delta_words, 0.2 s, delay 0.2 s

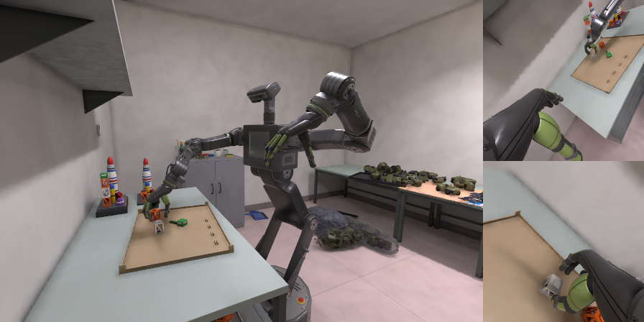R -362 378 903, 0 100 0, -86 0 -51, 48, tips 15 15 124, 24 78 125, 6 78 125, -10 40 66, -22 39 59. L 133 95 587, -1 100 0, 100 1 -4, 96, tips 15 12 123, 21 -106 124, 4 -106 125, -13 -107 122, -28 -104 102. Base. Camera 459, 0 15 99, 100 0 0

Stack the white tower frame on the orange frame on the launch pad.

R right 1 down 21 tipaway 0t500501500i500500500m500500500r500500500l500500500 L tipaway 0 B500500500
